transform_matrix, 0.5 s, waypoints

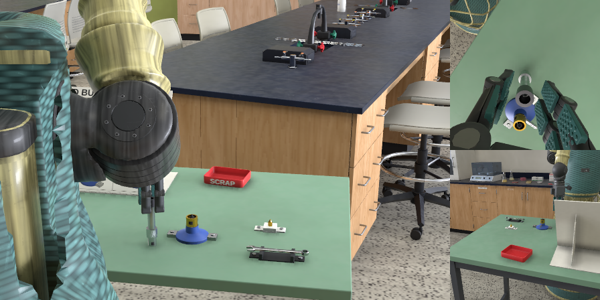R 569 -198 972, -1 0 -100, 98 21 0, 44. Camera -848 -328 1575, 95 -3 -32, -3 -100 0
matrix: -0.212 0.977 -0.005 0.569 0.977 0.212 0.004 -0.198 0.005 -0.004 -1.000 0.972; gripper: 0.044

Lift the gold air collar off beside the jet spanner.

matrix: -0.152 0.988 -0.004 0.591 0.988 0.152 0.006 -0.254 0.006 -0.003 -1.000 1.010
